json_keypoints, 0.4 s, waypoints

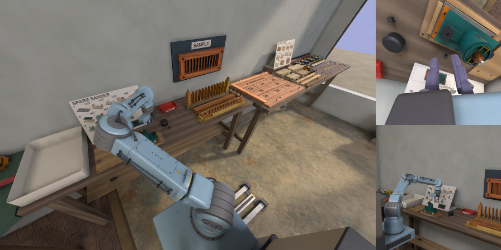R 637 28 137, -1 1 -100, -63 78 1, 21. Base. Camera 10 141 683, 61 -38 -70, -53 -85 0
{"arm": {"points": [638.0, 26.8, 257.3, 649.7, 11.6, 137.1, 624.0, 43.6, 137.5]}, "base": [0.0, 0.0, 0.000]}

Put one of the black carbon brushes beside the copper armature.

{"arm": {"points": [651.7, -26.6, 228.1, 670.7, -33.2, 108.0, 631.9, -19.9, 108.2]}}
